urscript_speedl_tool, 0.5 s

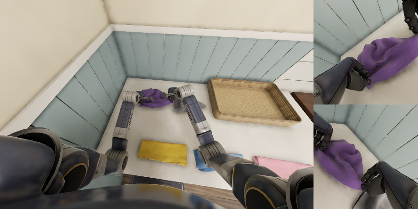R 98 594 460, -4 100 2, -18 -2 98, 1, tips 14 37 125, 22 53 125, 4 52 126, -13 47 122, -28 49 109. L -106 628 458, 4 100 2, -7 3 -100, 2, tips 15 -36 125, 22 -52 126, 4 -54 126, -12 -47 122, -27 -49 110. Base. Head 8 55. Camera 662, 0 82 57, 100 0 0

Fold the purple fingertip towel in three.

speedl(in_tool([0.009, -0.001, -0.083, -0.14, -0.01, 0.28]), a=5) # right
rq_move(255) # right
set_thumb([0.000, 0.000, 0.000]) # right
set_index([0.000, 0.000, 0.000]) # right
set_middle([0.000, 0.000, 0.000]) # right
set_ring([0.000, 0.000, 0.000]) # right
set_little([0.000, 0.000, 0.000]) # right
speedl(in_tool([-0.023, -0.042, -0.125, 0.12, 0.02, 0.15]), a=5) # left
rq_move(255) # left
set_thumb([0.000, 0.000, 0.000]) # left
set_index([0.000, 0.000, 0.000]) # left
set_middle([0.000, 0.000, 0.000]) # left
set_ring([0.000, 0.000, 0.000]) # left
set_little([0.000, 0.000, 0.000]) # left
set_base([0.000, 0.000, 0.000])
set_head([0.00, 0.00])
